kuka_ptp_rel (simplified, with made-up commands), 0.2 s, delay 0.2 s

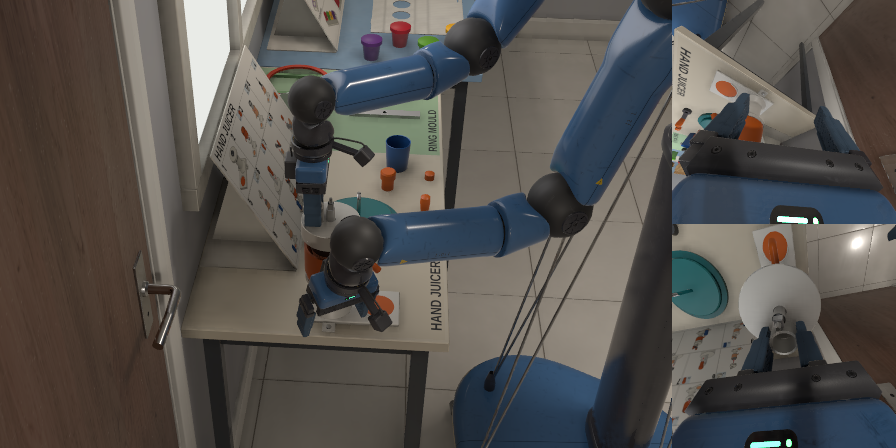R joints -33 39 57 0 -96 36, 562 96 1005, -1 0 -100, 5 100 0, 34. L joints 19 13 85 20 -95 -80, 525 289 944, 15 -30 -94, 89 45 0, 92. Torso joints 829. Base. Camera 510 1350 1984, 1 -78 -63, -100 -2 1

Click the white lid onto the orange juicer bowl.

R: PTP_REL {A1 -0.12, A2 0.22, A3 -2.20, A4 -0.01, A5 1.99, A6 0.11}
R: GRIP(0.5)
